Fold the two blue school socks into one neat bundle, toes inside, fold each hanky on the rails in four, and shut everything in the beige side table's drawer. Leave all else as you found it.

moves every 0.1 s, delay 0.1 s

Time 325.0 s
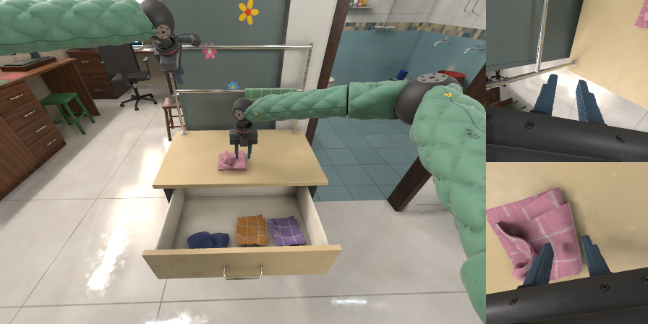C540 R501637418499600499600501504041e606545355 L445556435499581559501559419028e349513321 E500539

R501504499
R501501499
hold
hold
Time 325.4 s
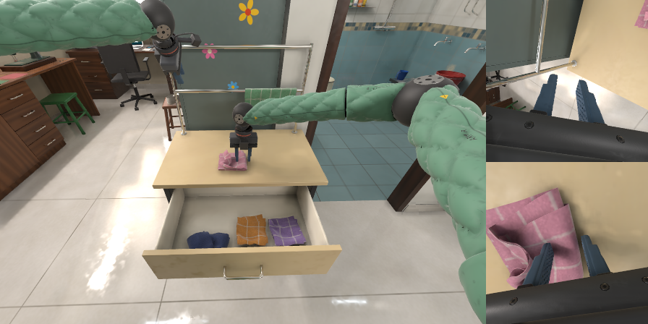C540 R501639418499600500600501504041e606546355 L445556435499581559501559419028e349513321 E500539

hold
hold
hold
R500498499
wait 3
R501499499
R501500499
R501501499
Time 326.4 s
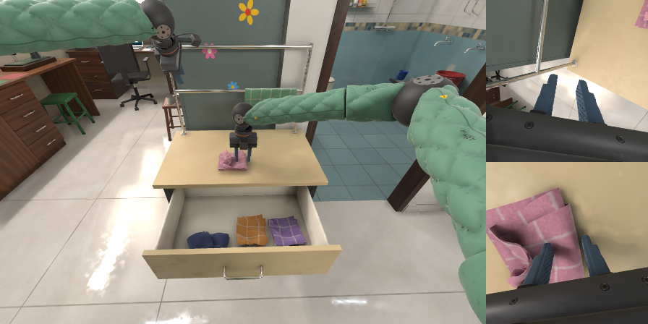C540 R501639418499600500600501504041e605546355 L445556435499581559501559419028e349513321 E500539

R501501499
R500502499
hold
R500501499500501500495
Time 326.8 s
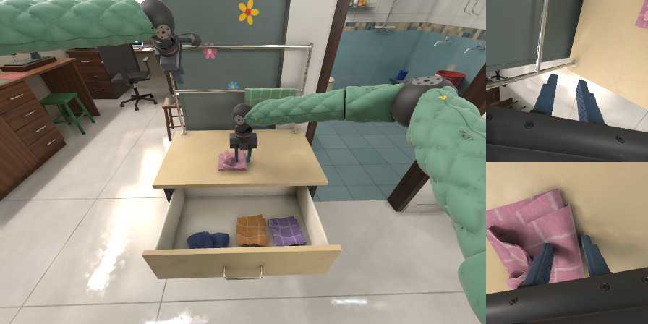C540 R500640418499600500600501504041e605547355 L445556435499581559501559419028e349513321 E500539

R500501499
R499501498500500500491
R499501498
R499501499500500500493
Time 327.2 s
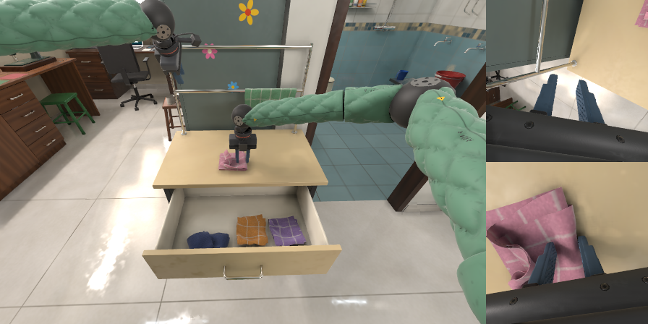C540 R500641418499600500600501504032e605547356 L445556435499581559501559419028e349513321 E500539

R498501499
R498501499500500500496
R498501498
R498501498500500500495
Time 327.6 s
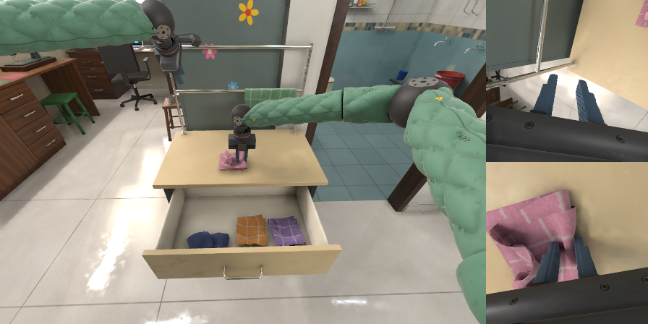C540 R499641419498600500600502503021e604547356 L445556435499581559501559419028e349513321 E500539

R498501498
R498500498500500500496
R498500498
R498501499500500500496
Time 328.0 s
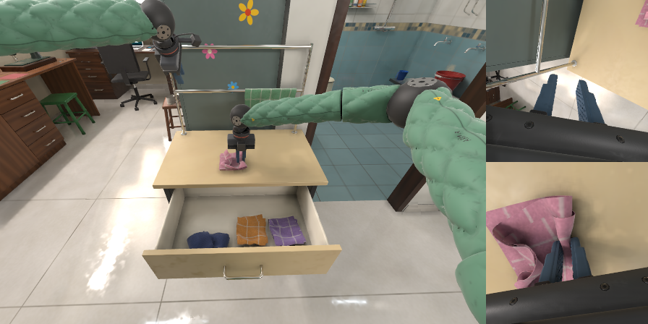C540 R498641418498600500600502503013e603547356 L445556435499581559501559419028e349513321 E500539

R498501499
R498501498500500500494
R498500498500500500494
R497500498500500500495
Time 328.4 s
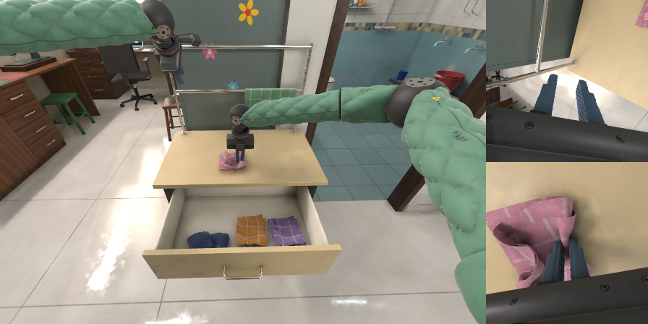C540 R497641419498600500600502503009e602547356 L445556435499581559501559419028e349513321 E500539

R497501498500499500495
hold
hold
hold
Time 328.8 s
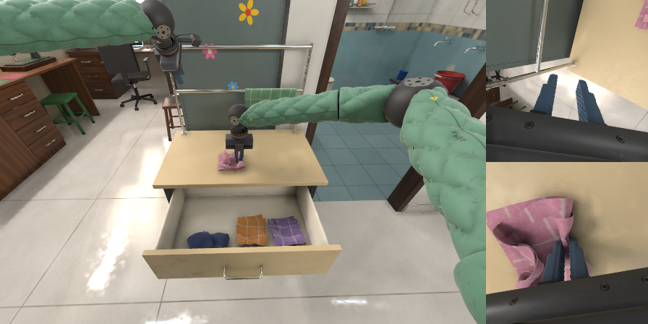C540 R496641418499600500600501504009e602547357 L445556435499581559501559419028e349513321 E500539

hold
hold
R500500498
hold
hold
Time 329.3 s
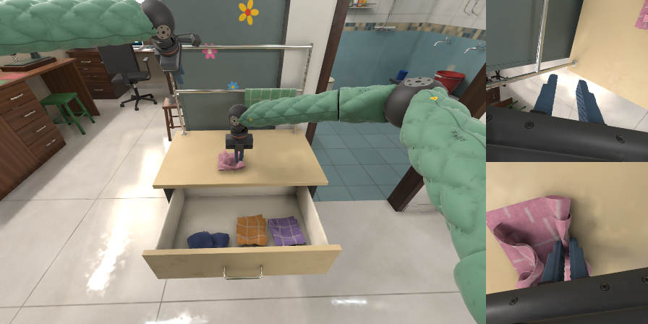C540 R496641418499600500600501504007e602547357 L445556435499581559501559419028e349513321 E500539

hold
R499498499
R498493499
R497487498500501500500
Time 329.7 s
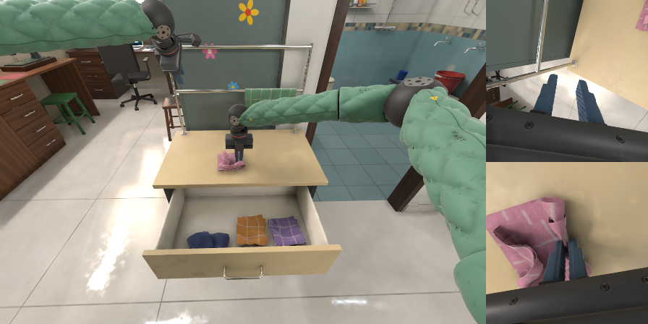C540 R496640418499600500600501504002e601547357 L445556435499581559501559419028e349513321 E500539

R497481498
R497478499501500499500
R498476499
R498474498502501501500
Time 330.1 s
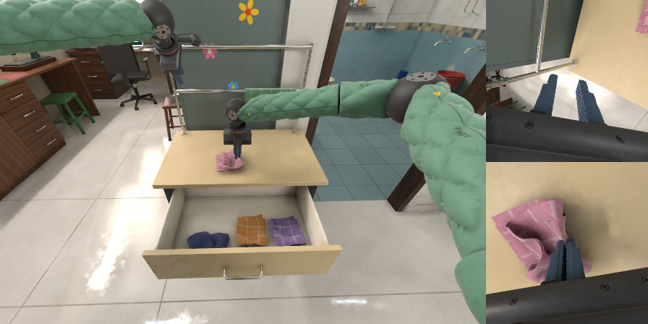C540 R494633418500600500600500504002e601542356 L445556435499581559501559419028e349513321 E500539

R499473496502501502500
R500474495502501502500
R499475494503501501500e499490499
R498478493503501502500e500492499
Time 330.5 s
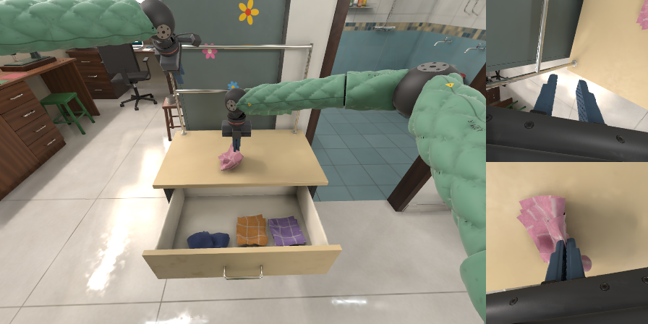C540 R494622417497600503600502502002e604537355 L445556435499581559501559419028e349513321 E500539

R497479491502500502500e500493499
R496482489502500503500e502498499
R493483487502500503500
R490485484502500504500
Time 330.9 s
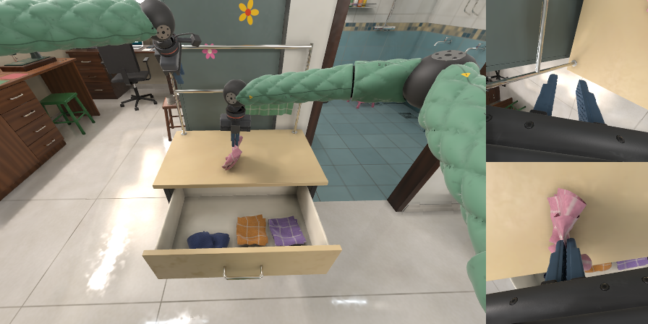C540 R492615413494600507600506502002e606533353 L445556435499581559501559419028e349513321 E500539

R487485483503499504500
R487487482503499503500
R487489482502500503500
R490493486
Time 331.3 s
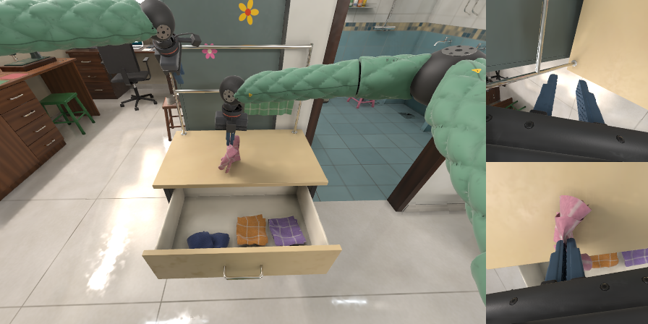C540 R486609407490599511599510503002e607530353 L445556435499581559501559419028e349513321 E500539

R493496490501500502500
R497497495
R500498497
hold
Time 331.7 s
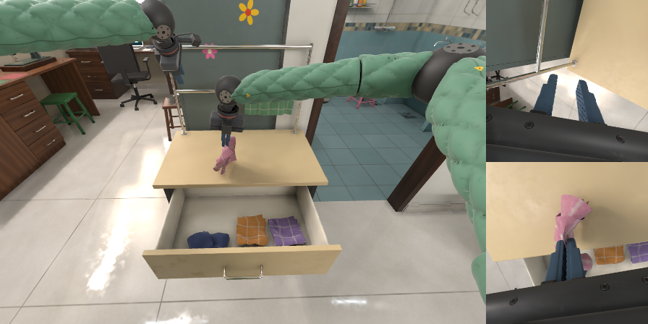C540 R484608404488598512599512503002e607530353 L445556435499581559501559419028e349513321 E500539

hold
hold
hold
hold
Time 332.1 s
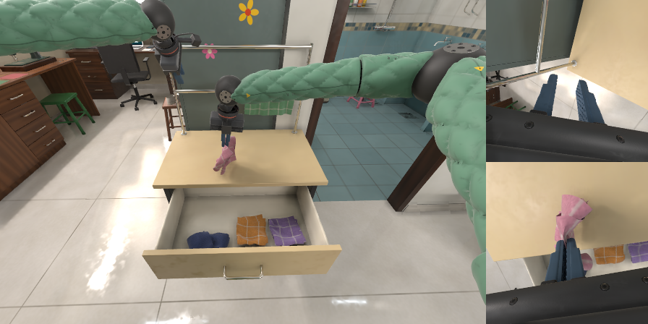C540 R484608403488599512599512503002e607530353 L445556435499581559501559419028e349513321 E500539

hold
hold
hold
hold
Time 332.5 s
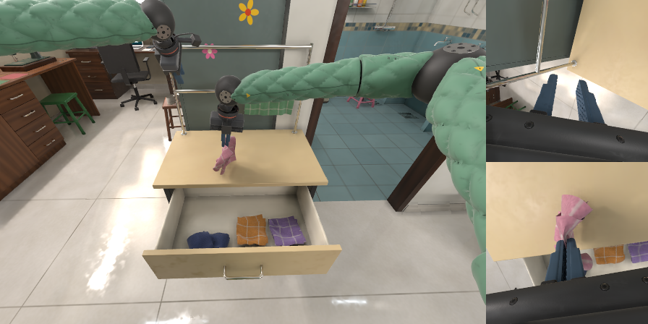C540 R484608403488599512599512503002e607530352 L445556435499581559501559419028e349513321 E500539

hold
R501498499
hold
hold
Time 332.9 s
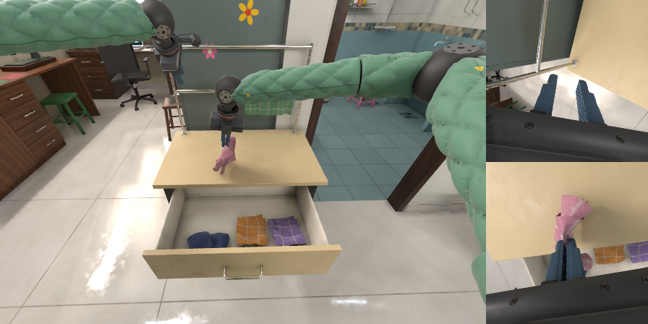C540 R484608403488599512599512503002e607530352 L445556435499581559501559419028e349513321 E500539

hold
hold
hold
hold
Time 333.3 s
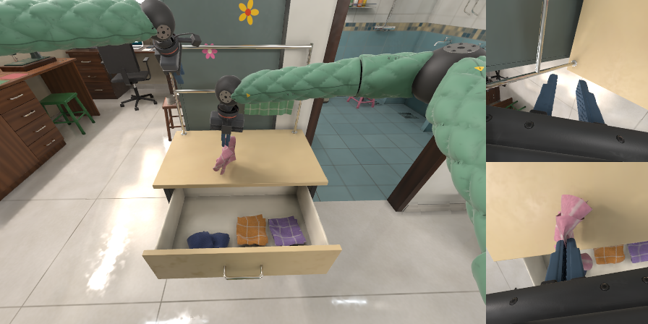C540 R484608403488599512599512503002e607530352 L445556435499581559501559419028e349513321 E500539

R499498495
R496499489501500501500
R491499483501500502500
R488499478501499503500e496502502
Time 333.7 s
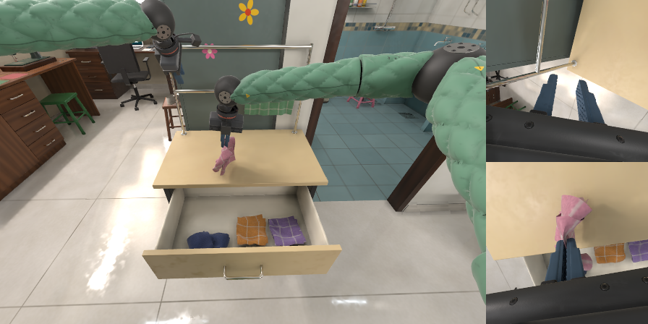C540 R482608401487598513599513503002e607530352 L445556435499581559501559419028e349513321 E500539

R485499473501499504500
R484499471502499504500
R483500471502500504500
R482501472501500504500
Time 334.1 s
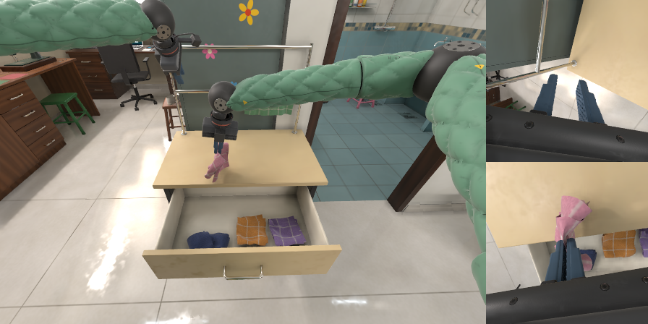C540 R476609390482597515598518505002e606529353 L445556435499581559501559419028e349513321 E500539

R482501474501499504500
R482502475502499504500
R482503476502499505500
R482504478501499505500e490509505
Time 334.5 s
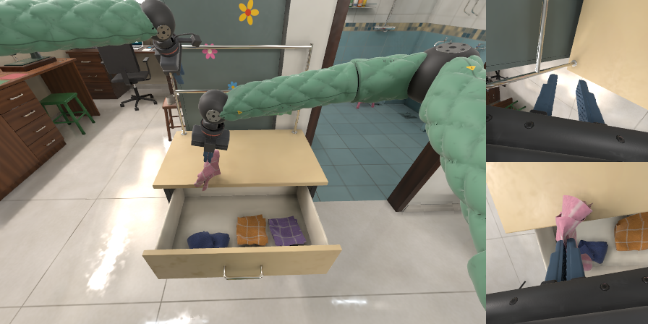C540 R468610380476596517597523506002e603531354 L445556435499581559501559419028e349513321 E500539

R482508479501499506500
R482514478501499506500
R482520479501499506500
R481524481502499506500
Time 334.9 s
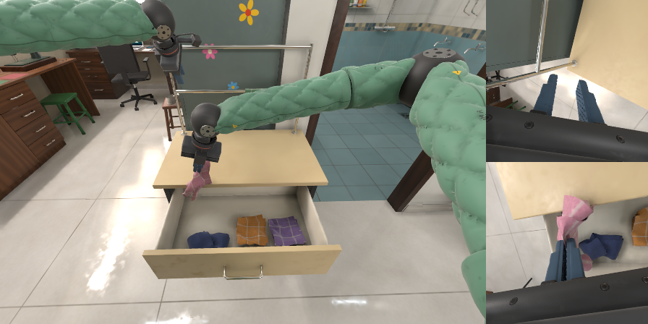C540 R460615371469593518595531507002e599536357 L445556435499581559501559419028e349513321 E500539

R481525484502499506500
R482526487501499506500
R484526492501499506500e489528505
R484526495501498506500
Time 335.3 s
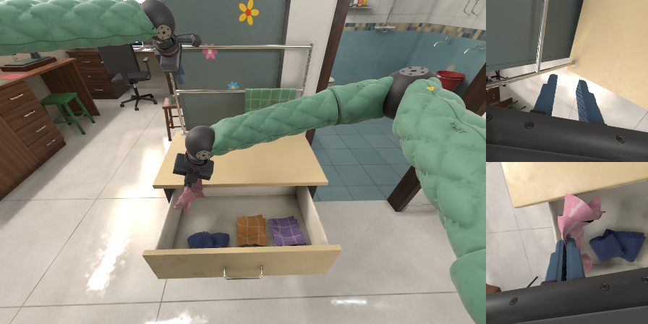C540 R451626366461590519592538509002e594546359 L445556435499581559501559419028e349513321 E500539

R485526498500498506500
R486526500500499505500
R487527501500499505500
R488526502500499505500
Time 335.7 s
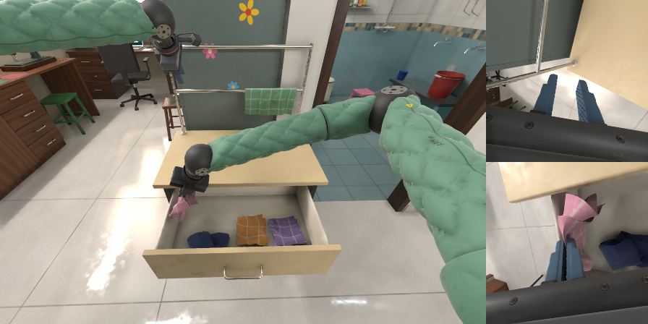C540 R445638365454587518589545511002e591557360 L445556435499581559501559419028e349513321 E500539

R490525503500499505500
R491522504501499504500
R494516504501500503500e494516500
R496510502500500502500
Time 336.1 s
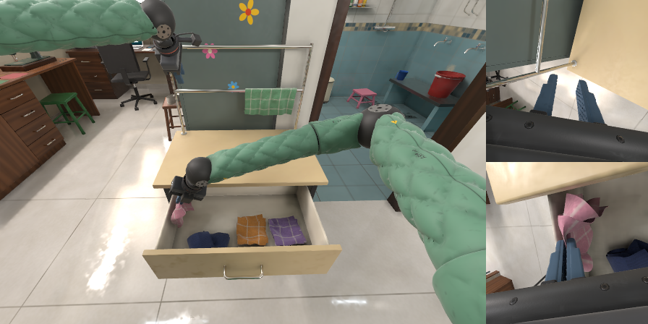C540 R440648367449584518586550513002e589566360 L445556435499581559501559419028e349513321 E500539

R499507502
R502506501500500501500
R504506502
R506510502
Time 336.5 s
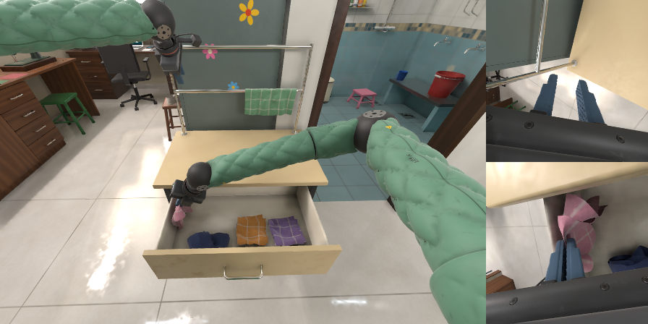C540 R440652368447583518585551513002e590569360 L445556435499581559501559419028e349513321 E500539

R507512503
R508514503
R509514503500500499500
R511514503501501498500
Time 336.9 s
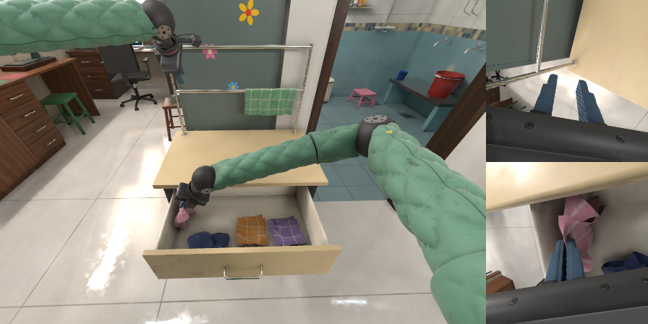C540 R443658370447583518585551513002e592573359 L445556435499581559501559419028e349513321 E500539

R512514504501501497500
R513514503500500497500
R513513503500500498500
R513513502500501498500
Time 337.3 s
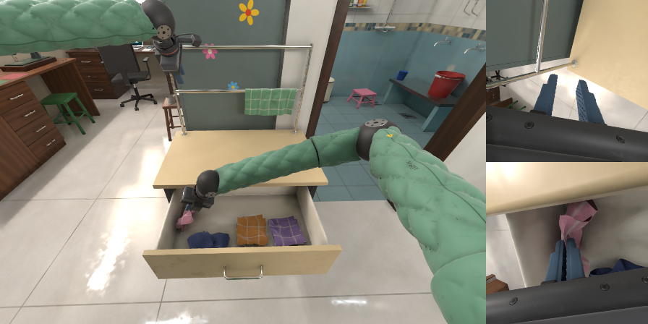C540 R447664372451585518587548512002e594575358 L445556435499581559501559419028e349513321 E500539

R513514502500501497500
R512514502500501497500
R512514501500501496500e496501501
R512514501500501495500
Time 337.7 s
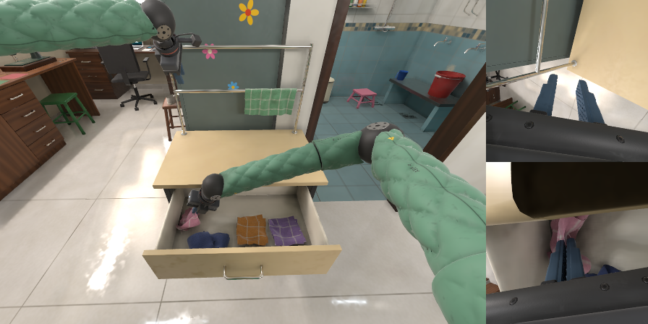C540 R452671373454587519589544511002e595576358 L445556435499581559501559419028e349513321 E500539

R511514502499501495500
R511516501499501495500
R510514500499501495500
R509512499500501496500
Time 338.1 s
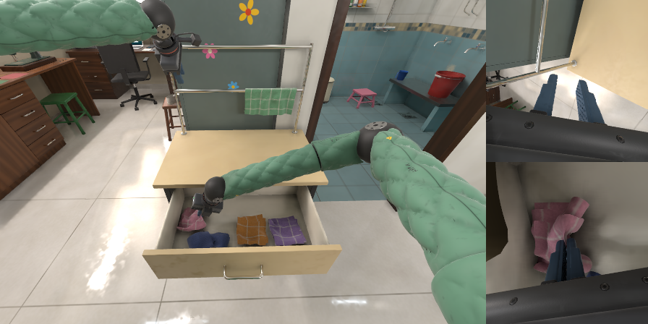C540 R457677374461590519592538509002e593576358 L445556435499581559501559419028e349513321 E500539

R507508500500501497500
R506506500
R503502500500500499500
hold
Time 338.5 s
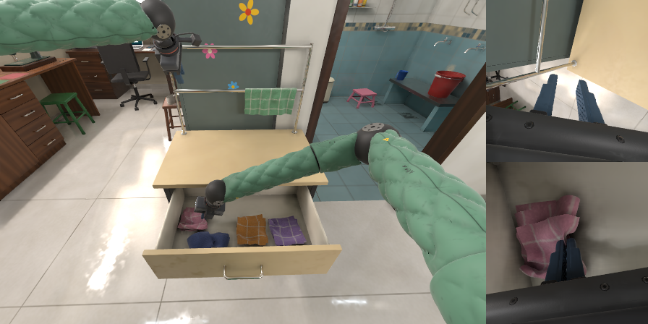C540 R459681374465592518594534508002e593577358 L445556435499581559501559419028e349513321 E500539

hold
hold
R501498499500501496509
R503498499500502492521
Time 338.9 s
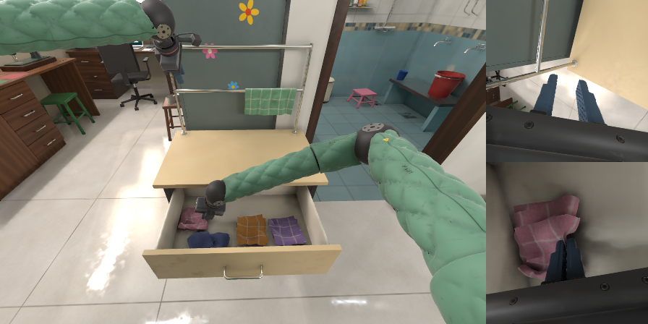C540 R459681374466592518594534508002e592576358 L445556435499581559501559419028e349513321 E500539

R504497499500502490500
R506498498500502489513
R507498499501502490500
R507499499501502490512
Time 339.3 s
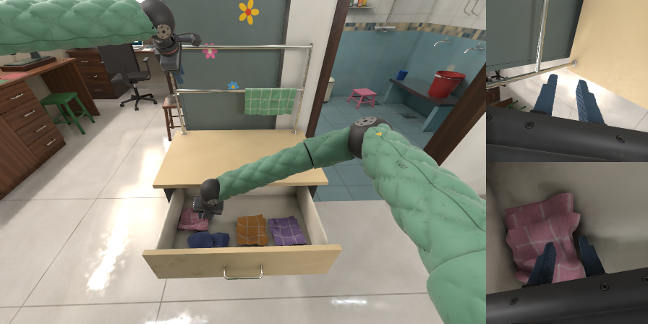C540 R461681374480596519598520505036e585571360 L445556435499581559501559419028e349513321 E500539

R508498500500502491500
R506497499500501493504
R505495499500501495500
R503492499500501496500
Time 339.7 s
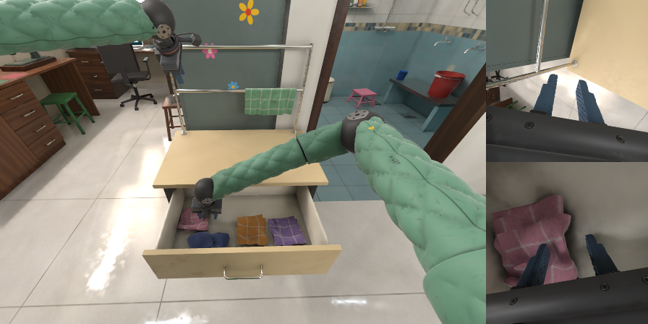C540 R464681374491598520600509504052e580568361 L445556435499581559501559419028e349513321 E500539

R501486499
R499481499500500499493
R497480498500500499500
R494480495500500499480e491490502
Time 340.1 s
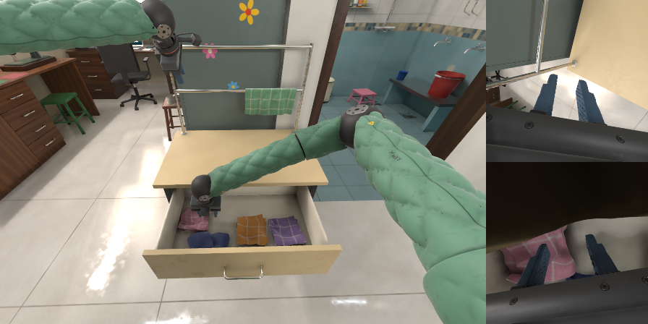C540 R464675374494598520600506503052e580563362 L445556435499581559501559419028e349513321 E500539

R491478492e490488502
R490475492500500500488e492491501
R492476493e494492501
R494480493 Le503502505
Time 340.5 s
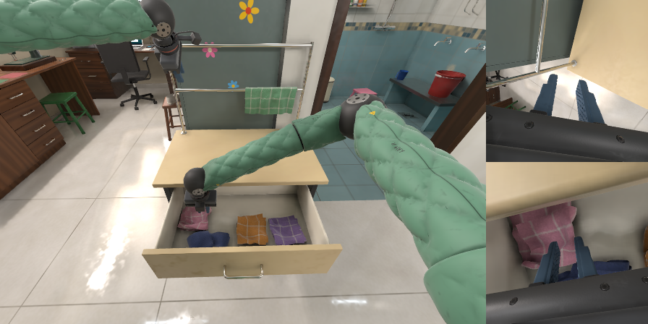C540 R460667371495598520600505503020e577558362 L445556435499581559501559419028e349513321 E500539

R497490495
hold
hold
hold
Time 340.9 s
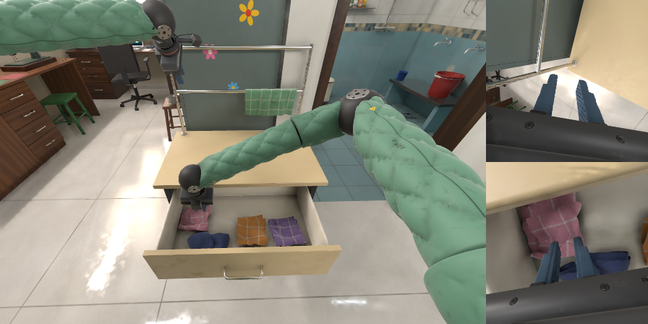C540 R459663370495598520600505503020e576556363 L445557435499581559501559419028e349513321 E500539

R502491497500501500500
R503484495500502500500
R506474494500504500500
R509467493500505500503 L502498499
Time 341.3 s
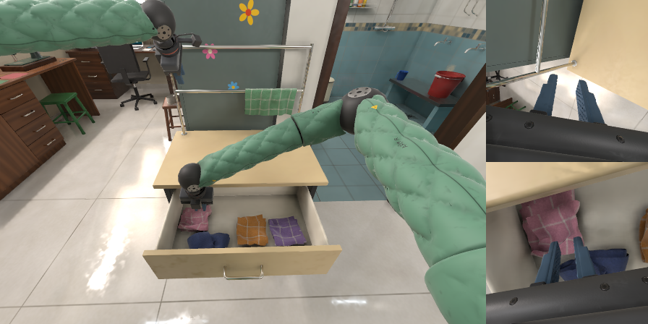C540 R459659369495598520600505501020e578552362 L445556435499581559501559419028e349513321 E500539

R512461492500507499500 L503498500
R514460493500508499500 L504499501
R517462496500509500500 L504499501
R521464499501511501500 L505499501
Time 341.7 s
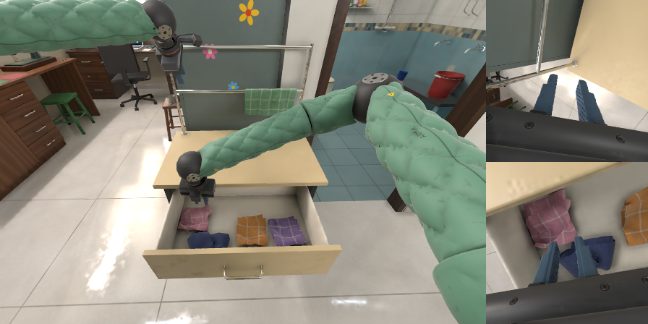C540 R464643367498598520599504490023e584543361 L446557436499581559501559419028e350513322 E500539

R524468502502513502500 L506499501
R529471505503515503503 L507500501
R533473510503516504500 L509500502
R536475513504516505500 L510500502
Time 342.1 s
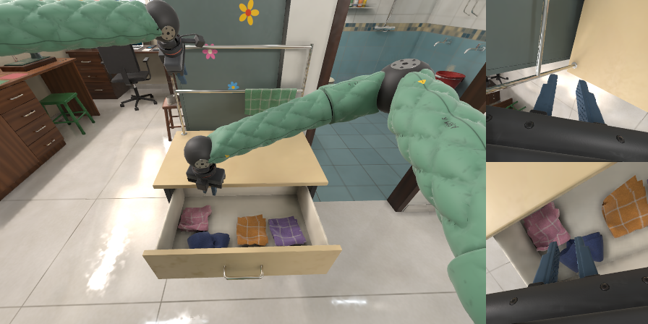C540 R475631368499597524595508471026e597536357 L448557436499581559501559419028e352513324 E500539

R539477515504516505500e539492486 L510500503
R540479516503516505500 L511501503
R540479518503516504500 L512501503
R542479520504516504500 L514501503499500500500
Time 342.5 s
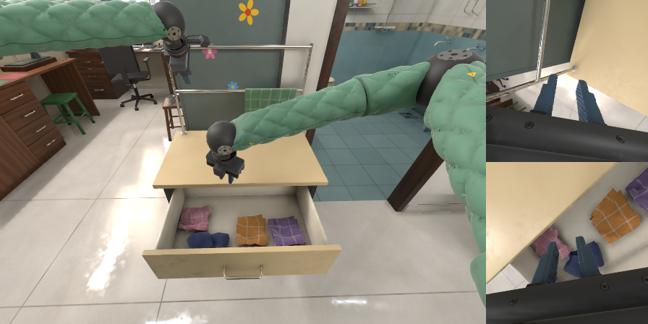C540 R490621375498596529585517450026e614532350 L452557438499581559501559419028e355512327 E500539

R539479520504516504503 L514501504e516500514
R538479520504516505500 L514501504
R536478520504515506500 L515501505
R534478521504514506500e530499482 L517502505
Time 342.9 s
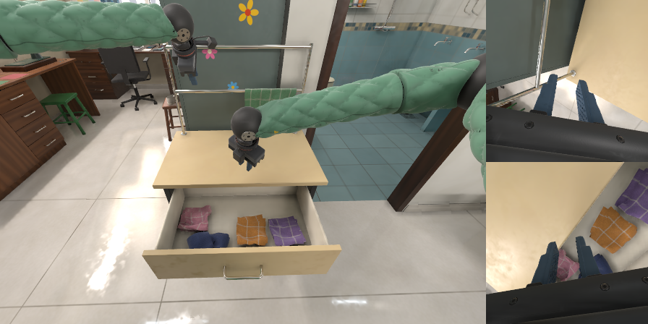C540 R506613384499594535570526434029e629531342 L457559440499582558501558418028e359512330 E500539

R534477524505513506500e527498482 L520502506
R535477526505513507500e528501481 L521502506
R536479527505513507500e528504481 L522503507
R535479528505513507500 L525503507499500500500
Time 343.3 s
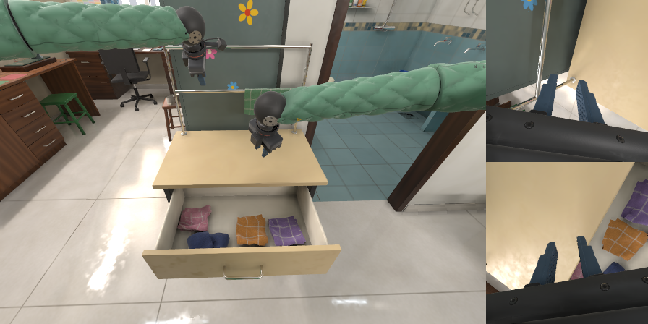C540 R520605394497591541553536424029e642529333 L465561443499582558501558418028e366512335 E500539

R533478531505513506500 L526504508
R532477532505513506500 L526504509e529503519
R530479532505512506500 L524505509
R529479533506513507500 L525504509
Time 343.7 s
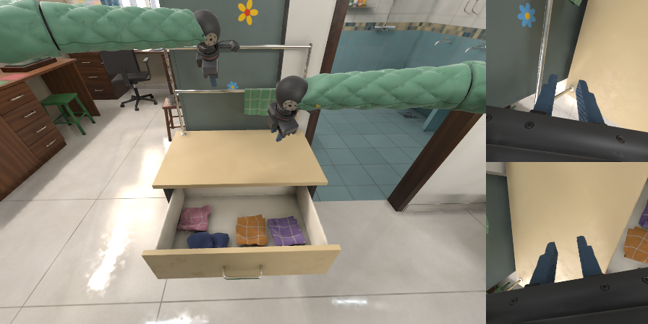C540 R534596407497588548535546418029e650530326 L476563447498582557501557418028e375511341 E500539

R525479534506513507500e505503496 L525504510
R523479535505513507500e500501500 L525505511
R520480536505511506500e497502503 L523506511
R517481537505509504500e495503506 L523506511499500500500
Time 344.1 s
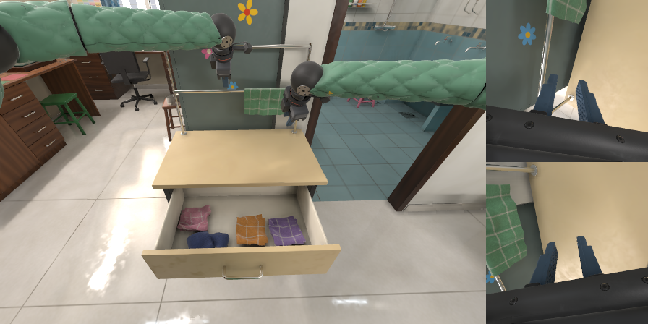C540 R545588422498584554514554417029e652530323 L486565452498582557501557418028e385513347 E500539

R515481538505506503500e492502508 L523505512
R514479540505503502500 L525504513
R513480542505502502500 L526506513
R511480543505502502500 L525506514e535511515
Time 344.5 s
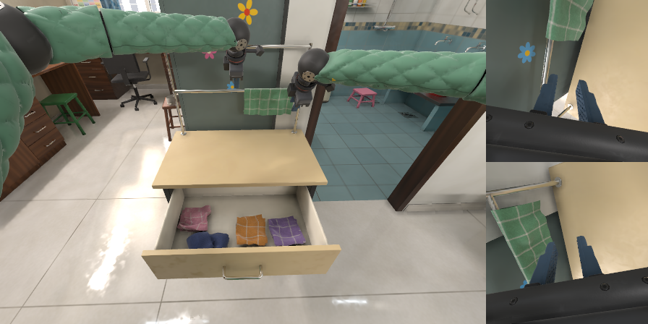C540 R552580438499580560506560420029e650530325 L497568457498583556501556417028e397515352 E500539

R510482544505502501500 L522507516e535513515
R507486543504502501500 L518507517e533514514
R504491543504502501500 L512509519500500499500e530517513
R501496541 L507510520
